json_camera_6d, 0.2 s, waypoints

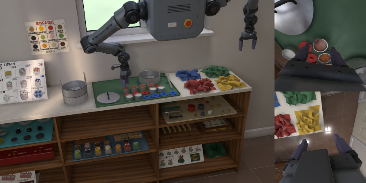R 805 -318 2088, 4 89 45, 98 -14 17, 94. L -87 -54 2134, 4 89 45, 27 -45 85, 70. Base. Camera 1822, -4 -89 -45
{"right": {"position": [0.805, -0.318, 2.088], "rotation": [-0.217, -0.434, 0.874, 0.975, -0.135, 0.174], "gripper": 0.094}, "left": {"position": [-0.087, -0.054, 2.134], "rotation": [-0.961, -0.090, 0.262, 0.274, -0.446, 0.852], "gripper": 0.070}, "base": [0.000, 0.000, 0.000]}

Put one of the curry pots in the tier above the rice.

{"right": {"position": [0.805, -0.318, 2.088], "rotation": [-0.217, -0.435, 0.874, 0.975, -0.135, 0.174], "gripper": 0.094}, "left": {"position": [-0.087, -0.047, 2.138], "rotation": [-0.961, -0.089, 0.261, 0.273, -0.447, 0.852], "gripper": 0.070}, "base": [0.000, 0.000, 0.000]}
